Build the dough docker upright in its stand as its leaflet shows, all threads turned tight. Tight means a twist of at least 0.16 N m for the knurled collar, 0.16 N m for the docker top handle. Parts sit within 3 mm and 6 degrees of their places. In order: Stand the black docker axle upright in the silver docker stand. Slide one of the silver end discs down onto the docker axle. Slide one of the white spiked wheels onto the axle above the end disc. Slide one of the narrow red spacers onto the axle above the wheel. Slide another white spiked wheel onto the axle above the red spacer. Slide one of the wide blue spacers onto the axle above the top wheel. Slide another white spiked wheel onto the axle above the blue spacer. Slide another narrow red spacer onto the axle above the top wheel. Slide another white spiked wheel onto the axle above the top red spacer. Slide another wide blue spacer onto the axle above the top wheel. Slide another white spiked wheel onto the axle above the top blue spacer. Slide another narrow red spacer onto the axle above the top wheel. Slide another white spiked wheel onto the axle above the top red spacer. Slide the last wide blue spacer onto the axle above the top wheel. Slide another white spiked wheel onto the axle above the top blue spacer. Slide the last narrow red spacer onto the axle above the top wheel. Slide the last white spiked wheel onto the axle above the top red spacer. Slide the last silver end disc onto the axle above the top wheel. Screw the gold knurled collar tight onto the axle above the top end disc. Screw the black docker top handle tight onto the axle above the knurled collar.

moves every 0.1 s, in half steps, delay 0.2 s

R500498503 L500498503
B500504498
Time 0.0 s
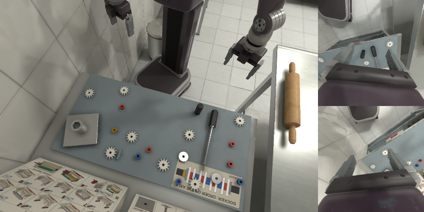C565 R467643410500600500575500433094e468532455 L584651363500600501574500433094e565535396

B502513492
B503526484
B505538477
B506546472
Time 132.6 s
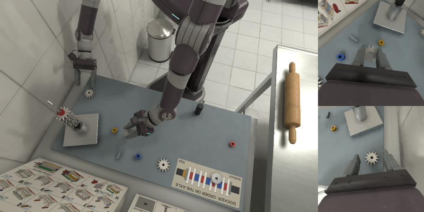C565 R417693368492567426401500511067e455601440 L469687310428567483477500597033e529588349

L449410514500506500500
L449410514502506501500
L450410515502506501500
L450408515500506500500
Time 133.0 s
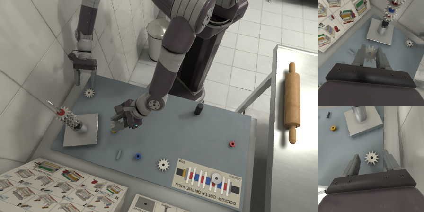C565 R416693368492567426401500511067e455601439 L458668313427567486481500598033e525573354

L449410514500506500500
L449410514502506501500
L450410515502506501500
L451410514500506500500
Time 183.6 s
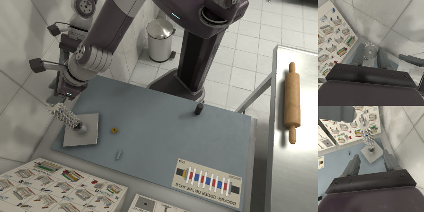C565 R428637345469567433409500541067e478566437 L424623318426567493490500600038e511546360

hold
hold
L486498501
L469500500500500497500
L464504499
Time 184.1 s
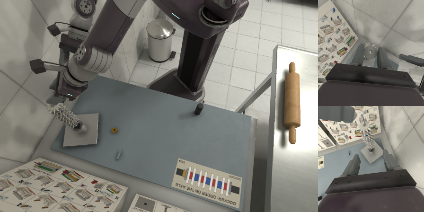C565 R428637345469567433409500541067e478566437 L424623318426567493490500600038e511547360

L467504498498500499500
L479504500498500499500
L487506502
L495512503
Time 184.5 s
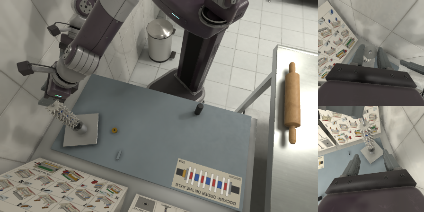C565 R427637345469567433409500541067e478566437 L416625317428569493490501600038e506551359

L500518503
L502522501
L502526501
L502522501
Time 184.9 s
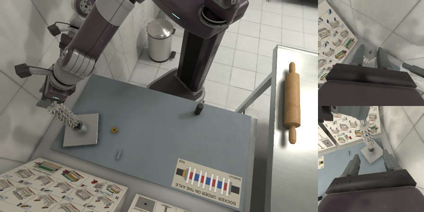C565 R428637345469567433409500541067e478566437 L415628317428569492490501600038e504554358

L503518503
L502516504
L502514504
hold
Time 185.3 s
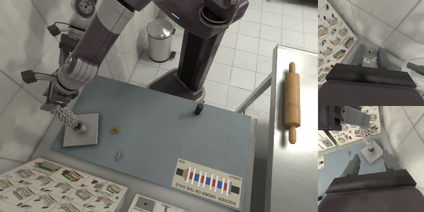C565 R428637345469567433409500541067e478566437 L415634317428569492490501600038e503557357

L502500501
L502498501
hold
hold
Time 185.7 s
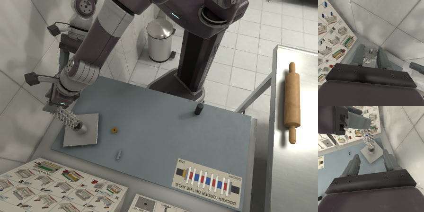C565 R428637345469567433409500541067e478566437 L415635317428569492490501600038e503558357

hold
L502496504
hold
hold
L503496503
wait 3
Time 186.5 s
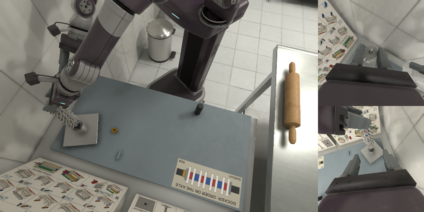C565 R428637345469567433409500541067e478566437 L415635317428569492490501600038e503558357

L500500503500500500515
hold
hold
hold
L507498504
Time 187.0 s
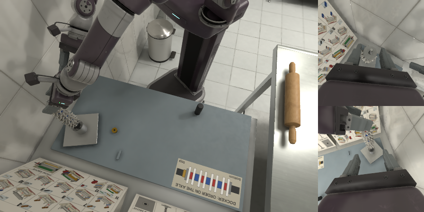C565 R428637345469567433409500541067e478566437 L415635317428569493490501600053e503558357

L527492505
L549484507
L568480513
L579480518
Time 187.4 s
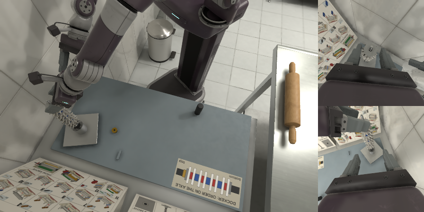C565 R428637345469567433409500541067e478566437 L422633318428568492490501600053e507554358

L579486530
L576492543
L571498550
L567500551
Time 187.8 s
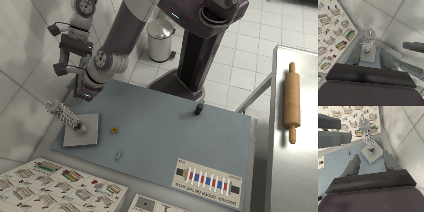C565 R428637345469567433409500541067e477566437 L437631324427568492490501599053e518545363

L555500547
L543500536
L523502519
L506500508
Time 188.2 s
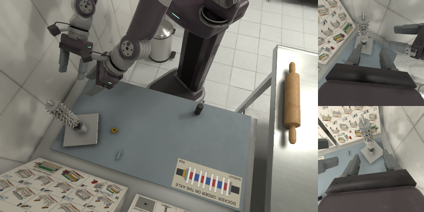C565 R428637345469567433409500541067e477566437 L449631333427568492490501600053e526541370

L502500504e502504504
hold
hold
hold
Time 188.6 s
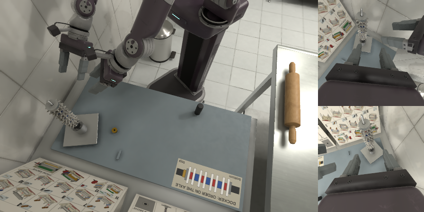C565 R428637345469567433409500541067e477566437 L450631333428569492490501600053e527541371

hold
B500500502
B502500509
B504500520
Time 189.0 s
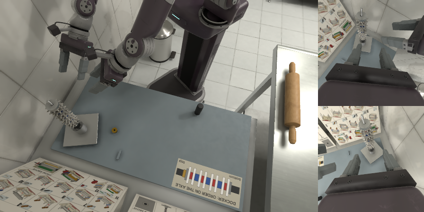C565 R428637345469567433409500541067e478566437 L450631333428569492490501600053e527541371

B506499530
B508499539
B510499549
B511499556
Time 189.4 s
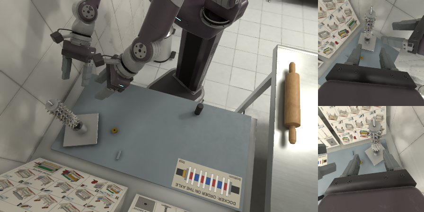C565 R435637334476567430406500533067e476566430 L459631324429569486482501598053e532541368

B512499563
B513499568
B514498573
B515498576
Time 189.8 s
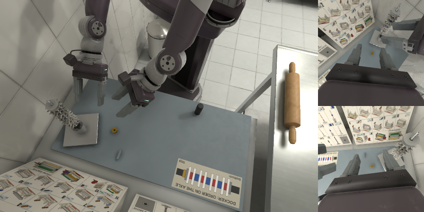C565 R454637313489567427401500514067e476566415 L479631308433569473463501593053e543541365

B515499578
B515499578
B515499575
B515499573
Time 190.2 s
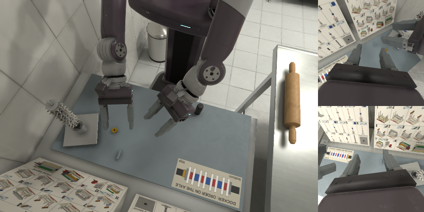C565 R483637292507567426400500491067e480566396 L508631293441569458442501582053e556541363

L500498503498500499500 B513499570
B512499564
B511499557
B510499550
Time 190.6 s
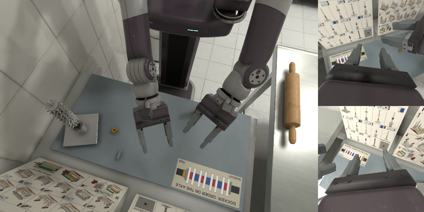C565 R513637279523567430405500469067e488566381 L537631286452569446426501567053e569541365

B508499541
B506499532
B504499522
B502499512
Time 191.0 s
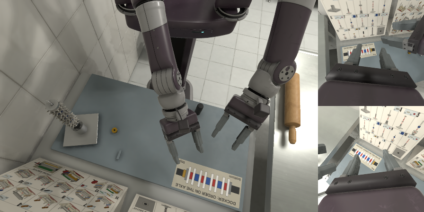C565 R532637275532567433410500457067e494566372 L555631284459569440418501557053e576541368

hold
hold
hold
hold
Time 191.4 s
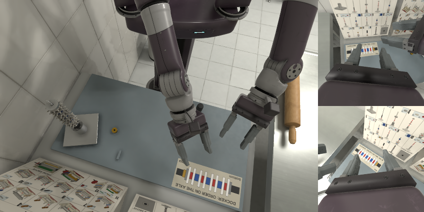C565 R535637275533567434411500455067e494566371 L558631285461569439417501555053e577541368

R482512511492474519474e485520511 Le500498497
R462524523483446538500e473524514 Le500496497
R453528528480432546500e473506504
R451530530477428549500e474498496
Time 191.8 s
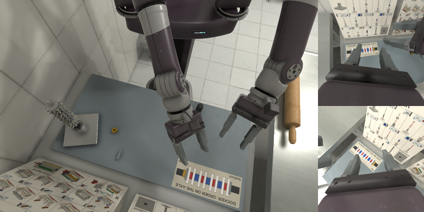C565 R531640277536568437422484439041e491569373 L558631285461569439417501555053e577541368

R451534530479428550500e474502496
R451534530479428550500e479496490 Le500504500
R451534530479428550500e480490486
R450534531477426552500
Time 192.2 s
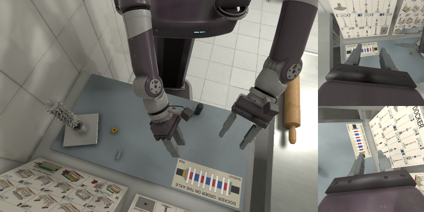C565 R520647283542573446476452416041e486568372 L558631285461569439417501555053e577541367

R449534530477428552500
R447534528479428550500
R446534530478424547500
R447534531478424544500
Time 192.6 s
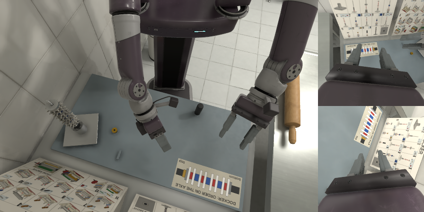C565 R509655289540580456543441431041e482569372 L558631285461569439417501555053e577540367

R449532530481422541500
R449532530482420540500
R446534530482420537500
R447534531482420534500
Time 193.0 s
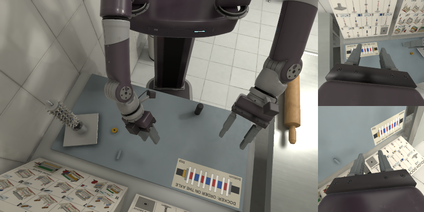C565 R497663295537586466588455482041e477571371 L558631285461569439417501555053e577540367

R447534531484418531500
R449534530488416529500
R449532530489416528500
R447532531491416526500
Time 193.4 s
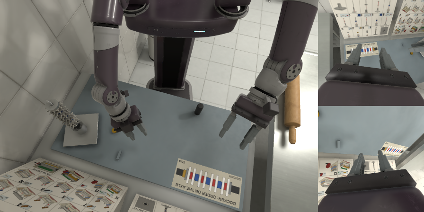C565 R485671302534591477587478544041e473576369 L558631285461569439417501555053e577540367

R447532531494416526500
R447532531494416526500
R447532528495416525500
R447532528495416525500
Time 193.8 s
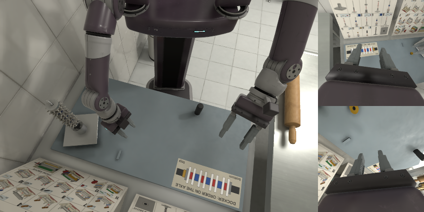C565 R473678308526596492544496590041e469580367 L558631285461569439417501555053e577540367

R445530527495416525500
R445532527495416525500
R450536525493420523500
R453538521495428522500
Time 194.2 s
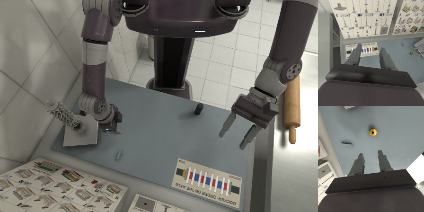C565 R461686314511599501481501598041e467584366 L557631285461569439417501555053e577540367

R470538514496454515500
R488536505496480507500
R497524503499494504500
R500510503
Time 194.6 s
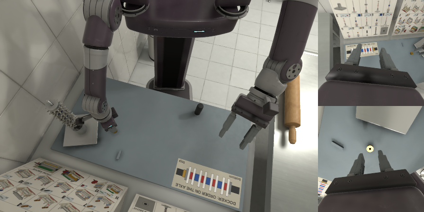C565 R454696317501600500446500584041e466589365 L557631285461569439417501555053e577540367

R500500500
hold
hold
hold
hold
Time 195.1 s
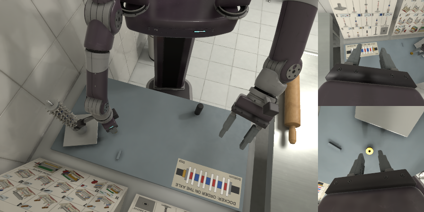C565 R454696317500600500446500584041e466590365 L557631285461569439417501555053e577540367

R502498501
R504498501
hold
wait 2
R501514498
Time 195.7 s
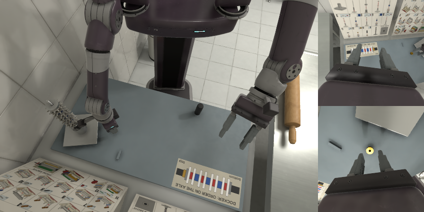C565 R454696317500600500446500584041e466590365 L558631285461569439417501555053e577540367

R504530495e497516479
R503530497
R501524498
R502520501
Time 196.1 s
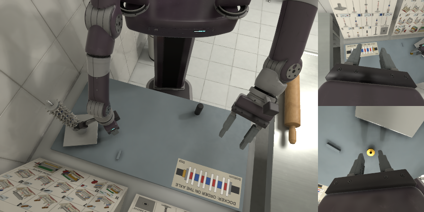C565 R455701316500600500446500584041e466593362 L557631285461569439417501555053e577540367

R500516503e499512492
R500510503e498504490
R502506501e499500492
Re500500494
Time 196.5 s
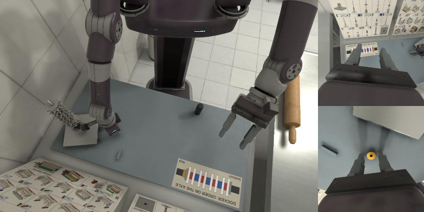C565 R455705316500600500446500584041e466595360 L557631285461569439417501555053e577540367

hold
hold
R499498502500500500477
hold
hold
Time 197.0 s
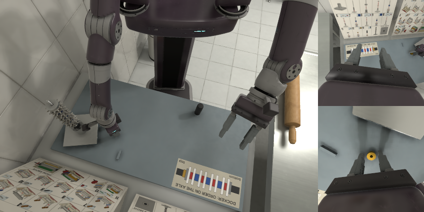C565 R455706316500600500446500584041e465595359 L557631285461569439417501555053e577540367

hold
R502494501
R502470504500500500492
R505444507
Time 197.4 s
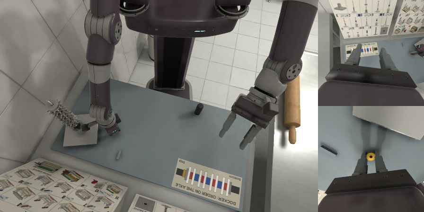C565 R455706316500600500446500584025e465595359 L557631285461569439417501555053e577540367

R522428521
R539424538
R552428550
R560438556
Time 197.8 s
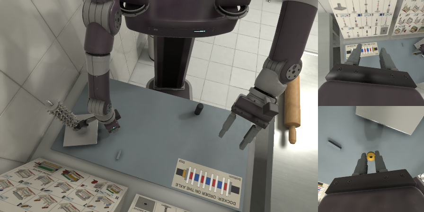C565 R459691320499600499446500584025e469581365 L557631285461569439417501555053e577540367

R554450551
R540462542
R523478525
hold
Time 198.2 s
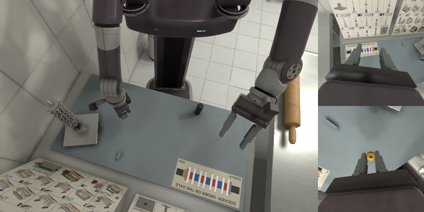C565 R469681330499600499446500584025e475568373 L558631285461569439417501555053e577540367

hold
hold
hold
R500490503e498488496 L500490503e500492500
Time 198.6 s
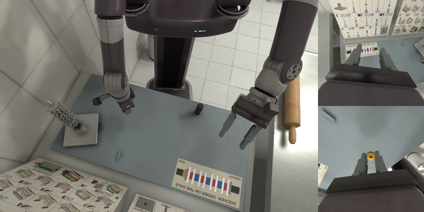C565 R471680331500600501446500584025e475567373 L557631285461569439417501555053e577540367

R500476503e498474496 L500476503e500478500
R500462503e500462497 L500462503e501464498
R500452503e500454500 L500452503e500454500
R500444500e500448503 L500442503e499448502
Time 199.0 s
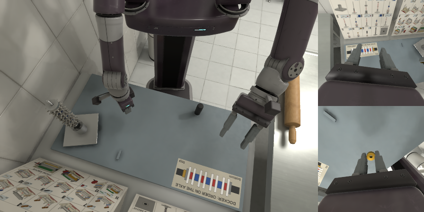C565 R471676332500600500446500584025e475561373 L558628285461569439417501555053e577536367

R500444500e500448503 L500442503e499448502
R500450503e499454502 L500452503e501454498
R500454503e500456500 L500456500e500458497
R500456500e498458499 L500456500e500458497
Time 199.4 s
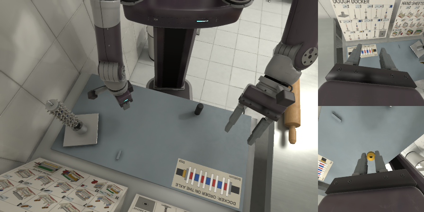C565 R471663332500600500446500584025e475550373 L558614285461569439417501555053e577524368

R500456500e498458499 L500456503e500458500
R500460503e498460499 L500460503e500462500
R500470503e500468497 L500468503e501468496
R500484503e498482496 L500484503e500482494
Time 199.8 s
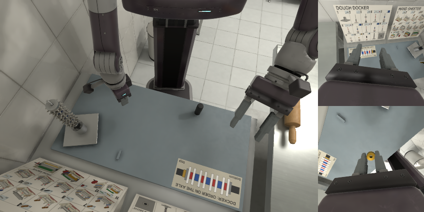C565 R471654331500600500446500584025e475541373 L558605285461569439417501555053e577515368

hold
hold
hold
hold
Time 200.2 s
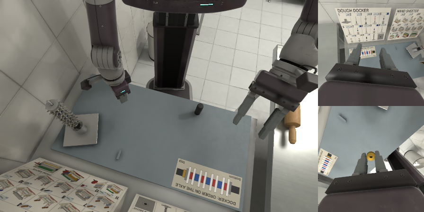C565 R471652331500600500446500584025e475539372 L558604285461569439417501555053e577513367

R479484497e490488494
R455470491
R438460487 L499498502
R426452485
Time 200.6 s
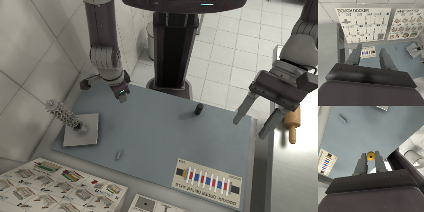C565 R468650331500600500446500584025e473536372 L558603285461569439417501555053e577512367

R418446483499500502500
R415446483
R415444480
R416446481
